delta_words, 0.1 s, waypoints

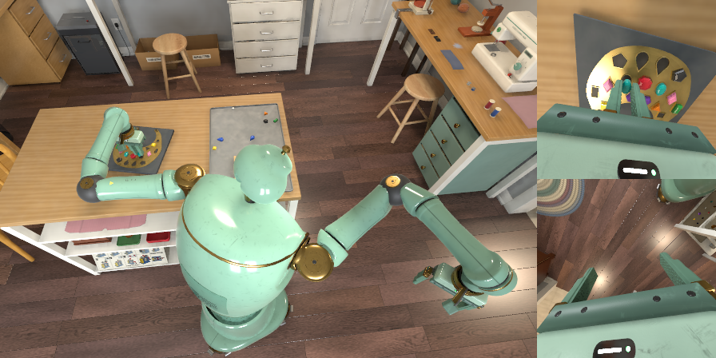R 475 816 156, 0 100 0, -83 0 56, 110. L -563 959 761, 1 100 1, -99 1 12, 16. Base. Camera 1009, 0 84 54, 100 0 0

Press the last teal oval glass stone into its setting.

R right 1 tipaway 0 L right 1 down 7 tipaway 0 close 7 B500500499
